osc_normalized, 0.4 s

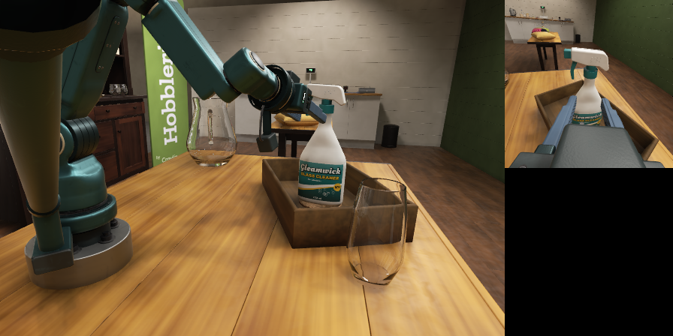R 411 -60 221, 85 41 -33, 43 -90 0, 41. Camera 9 -514 282, 50 82 -27, 86 -51 1

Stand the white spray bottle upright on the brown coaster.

done
